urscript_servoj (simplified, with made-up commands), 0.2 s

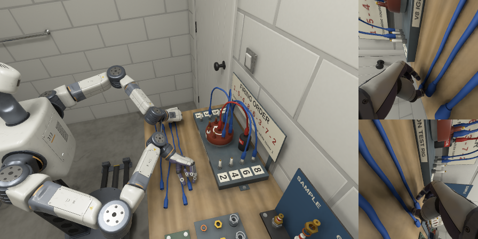R joints 71 31 -81 94 21 -105 43, 621 -240 833, -4 -68 -73, 100 -6 0, 14, tips 14 27 125, 15 67 125, 7 43 74, -10 40 66, -22 40 59. L joints 94 21 -111 88 41 -87 55, 655 169 837, 8 68 -73, -99 12 0, 14, tips 15 -27 124, 15 -67 126, 6 -44 74, -10 -41 65, -21 -40 59. Torso joints 582. Base. Camera 552 -660 1580, 11 74 -67, 97 -24 -10
right: servoj([1.2457, 0.5435, -1.4131, 1.6452, 0.3659, -1.8239, 0.7489])
right: rq_move(219)
right: set_thumb([0.014, 0.027, 0.125])
right: set_index([0.015, 0.067, 0.125])
right: set_middle([0.007, 0.043, 0.074])
right: set_ring([-0.010, 0.040, 0.066])
right: set_little([-0.022, 0.040, 0.059])
left: servoj([1.6342, 0.3589, -1.9396, 1.5303, 0.7233, -1.5220, 0.9615])
left: rq_move(219)
left: set_thumb([0.015, -0.027, 0.124])
left: set_index([0.015, -0.067, 0.126])
left: set_middle([0.006, -0.044, 0.074])
left: set_ring([-0.010, -0.041, 0.065])
left: set_little([-0.021, -0.040, 0.059])
set_torso([0.582])
set_base([0.000, 0.000, 0.0000])

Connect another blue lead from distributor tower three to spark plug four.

right: servoj([1.2457, 0.5447, -1.4130, 1.6474, 0.3659, -1.8239, 0.7494])
right: rq_move(218)
right: set_thumb([0.015, 0.027, 0.125])
right: set_index([0.015, 0.068, 0.125])
left: servoj([1.6294, 0.3589, -1.9410, 1.5277, 0.7190, -1.5189, 0.9644])
left: set_thumb([0.015, -0.026, 0.124])
set_base([0.000, 0.000, 0.0002])
